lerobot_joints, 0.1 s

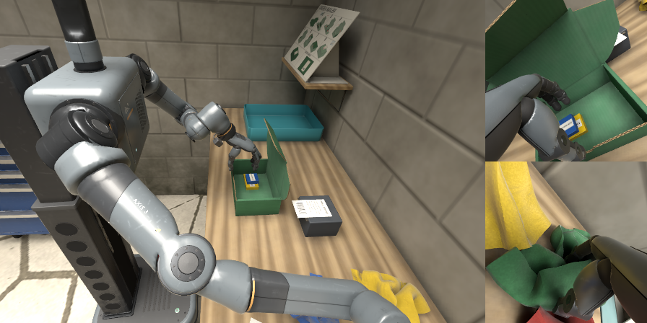R joints 40 45 -32 43 25 -48 26, 675 -591 20, -12 -32 -94, 93 -36 0, 43, tips 17 16 124, 26 75 125, 6 75 125, -15 70 121. L joints 29 35 -57 134 8 -104 75, 441 40 135, -1 0 -100, -100 -6 1, 68, tips 16 -4 124, 27 -89 125, 6 -89 125, -16 -89 121. Torso joints 682. Base. Camera 312 -634 662, 15 79 -59, 99 -15 5
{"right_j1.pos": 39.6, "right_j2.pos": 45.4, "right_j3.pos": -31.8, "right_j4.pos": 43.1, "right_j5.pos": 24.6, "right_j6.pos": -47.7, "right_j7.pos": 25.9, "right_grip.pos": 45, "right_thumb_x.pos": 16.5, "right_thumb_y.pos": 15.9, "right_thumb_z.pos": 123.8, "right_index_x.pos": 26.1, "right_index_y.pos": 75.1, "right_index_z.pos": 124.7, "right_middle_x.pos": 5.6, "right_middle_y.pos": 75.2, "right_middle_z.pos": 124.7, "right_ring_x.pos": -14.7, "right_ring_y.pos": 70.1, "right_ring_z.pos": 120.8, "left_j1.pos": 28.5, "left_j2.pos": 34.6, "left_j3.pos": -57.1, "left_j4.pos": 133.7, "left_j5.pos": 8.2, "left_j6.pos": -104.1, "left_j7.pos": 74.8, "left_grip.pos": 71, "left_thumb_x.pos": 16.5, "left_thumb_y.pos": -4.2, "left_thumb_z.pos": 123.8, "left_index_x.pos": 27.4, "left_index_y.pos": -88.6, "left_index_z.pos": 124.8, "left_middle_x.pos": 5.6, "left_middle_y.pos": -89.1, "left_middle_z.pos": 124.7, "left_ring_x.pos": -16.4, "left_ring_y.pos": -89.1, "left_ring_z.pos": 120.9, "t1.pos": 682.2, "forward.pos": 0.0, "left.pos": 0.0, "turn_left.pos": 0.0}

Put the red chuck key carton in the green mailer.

{"right_j1.pos": 38.9, "right_j2.pos": 46.2, "right_j3.pos": -31.2, "right_j4.pos": 45.7, "right_j5.pos": 24.5, "right_j6.pos": -49.7, "right_j7.pos": 26.2, "right_grip.pos": 29, "right_thumb_x.pos": 17.8, "right_thumb_y.pos": 35.1, "right_thumb_z.pos": 120.6, "right_index_x.pos": 25.2, "right_index_y.pos": 63.9, "right_index_z.pos": 122.8, "right_middle_x.pos": 5.6, "right_middle_y.pos": 67.9, "right_middle_z.pos": 122.7, "right_ring_x.pos": -14.7, "right_ring_y.pos": 68.0, "right_ring_z.pos": 120.4, "left_j1.pos": 28.5, "left_j2.pos": 34.6, "left_j3.pos": -57.1, "left_j4.pos": 133.8, "left_j5.pos": 8.2, "left_j6.pos": -104.1, "left_j7.pos": 74.8, "left_grip.pos": 71, "left_thumb_x.pos": 16.6, "left_thumb_y.pos": -3.7, "left_thumb_z.pos": 123.7, "left_index_x.pos": 27.7, "left_index_y.pos": -89.1, "left_index_z.pos": 124.8, "left_middle_x.pos": 5.6, "left_middle_y.pos": -89.3, "left_middle_z.pos": 124.7, "left_ring_x.pos": -16.3, "left_ring_y.pos": -89.3, "left_ring_z.pos": 120.9, "t1.pos": 682.1, "forward.pos": 0.0, "left.pos": 0.0, "turn_left.pos": 0.0}
